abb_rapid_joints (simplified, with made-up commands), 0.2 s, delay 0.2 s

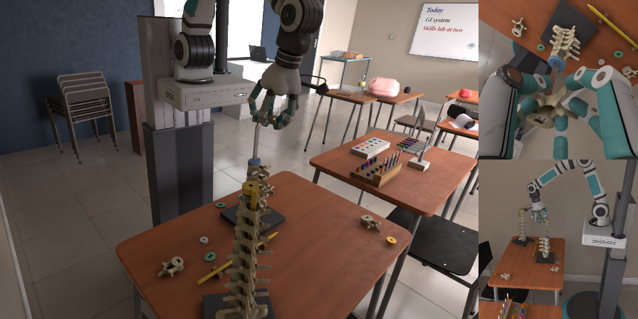R joints 0 17 110 0 68 104, 488 -4 344, -24 0 -97, -24 -97 6, 35, tips 0 -26 144, 26 -8 144, 13 17 142, -14 26 145, -29 -14 145. Torso joints 764. Base. Camera 1011 -488 574, -72 54 -44, 58 81 5
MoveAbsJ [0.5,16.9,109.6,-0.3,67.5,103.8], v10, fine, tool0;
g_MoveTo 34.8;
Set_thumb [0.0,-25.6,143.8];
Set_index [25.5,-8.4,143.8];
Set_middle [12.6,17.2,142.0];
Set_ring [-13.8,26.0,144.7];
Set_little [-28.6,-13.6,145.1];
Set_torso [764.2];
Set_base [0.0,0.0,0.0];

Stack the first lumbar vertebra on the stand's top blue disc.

MoveAbsJ [0.4,18.8,111.3,-0.5,63.3,103.9], v80, fine, tool0;
g_MoveTo 20.2;
Set_thumb [0.0,-25.5,143.8];
Set_index [20.7,-7.0,141.7];
Set_middle [11.8,16.8,142.5];
Set_ring [-12.8,17.4,142.1];
Set_little [-21.1,-7.2,141.6];
Set_base [0.1,0.0,0.0];
